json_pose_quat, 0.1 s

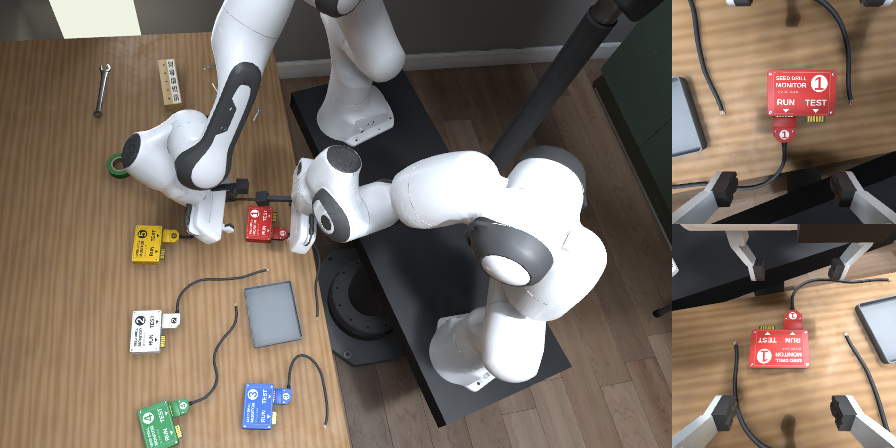R 467 -114 90, -59 26 -76, 40 92 0, 79. L 343 -42 92, 26 -11 -96, -40 -92 0, 78. Camera 624 466 1254, -28 -36 -89, -91 39 14
{"right": {"position": [0.467, -0.114, 0.090], "rotation": [0.336, -0.193, -0.919, -0.071], "gripper": 0.079}, "left": {"position": [0.343, -0.042, 0.092], "rotation": [0.026, 0.970, -0.201, 0.137], "gripper": 0.078}}

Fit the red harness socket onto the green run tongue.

{"done": true}
